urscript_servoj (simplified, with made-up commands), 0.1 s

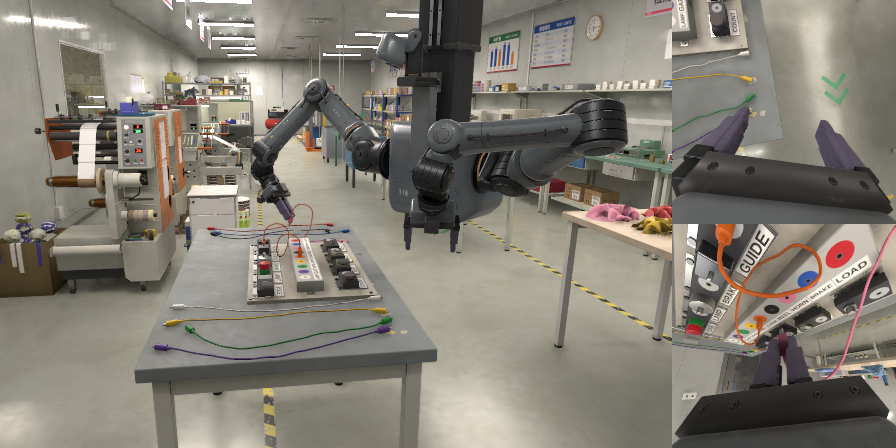R joints 12 130 -67 106 -39 68 -20, 141 -550 986, -6 66 -74, -97 -22 -12, 13. L joints 129 52 -116 127 -68 50 -157, 307 182 1068, -41 -28 -87, -57 82 0, 94. Torso joints 377. Base. Camera 1284 850 1408, -68 -69 -24, -71 70 1
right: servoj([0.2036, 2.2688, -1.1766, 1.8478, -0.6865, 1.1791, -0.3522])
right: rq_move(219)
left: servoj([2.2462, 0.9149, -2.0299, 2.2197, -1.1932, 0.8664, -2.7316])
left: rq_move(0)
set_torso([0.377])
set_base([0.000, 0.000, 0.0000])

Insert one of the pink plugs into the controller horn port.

right: servoj([0.2158, 2.2179, -1.2050, 1.8396, -0.7200, 1.2338, -0.2744])
right: rq_move(254)
set_base([0.000, 0.000, -0.0001])
